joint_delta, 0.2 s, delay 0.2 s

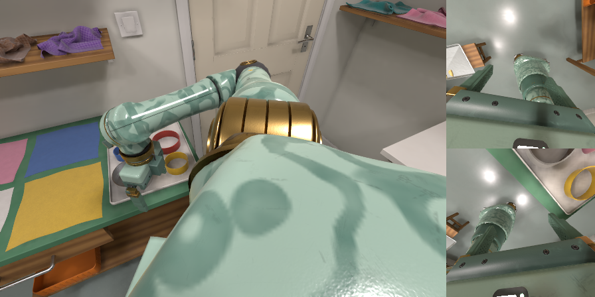R joints 4 77 -14 133 105 -108 80, 298 -360 972, -1 0 -100, -1 -100 0, 110. L joints 32 45 -39 135 120 -150 125, 321 218 974, 1 -1 -100, 0 -100 1, 110. Torso joints 395. Base. Head -80 45. Camera 62 -79 1434, 12 -70 -71, -98 -17 0

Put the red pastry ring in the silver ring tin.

R495502504499499505496500 L503500497501501500503500 B480463529
